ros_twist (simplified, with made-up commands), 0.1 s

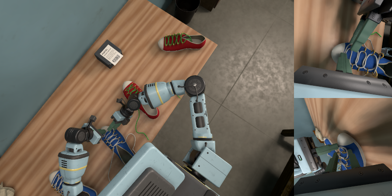R 517 -108 64, 10 85 -51, -30 -46 -83, 32. L 545 -63 60, -27 -33 -90, -96 9 26, 0. Base. Camera 350 -181 1175, 10 -16 -98, -80 -60 1

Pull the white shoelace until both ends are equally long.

right_twist: {linear: {x: -0.001, y: 0.001, z: 0.023}, angular: {x: 0.00, y: 0.00, z: 0.00}}
right_gripper: {position: 0.032}
left_twist: {linear: {x: 0.000, y: 0.000, z: 0.000}, angular: {x: 0.00, y: 0.00, z: 0.00}}
left_gripper: {position: 0.000}
cmd_vel: {linear: {x: 0.000, y: 0.000}, angular: {z: 0.00}}
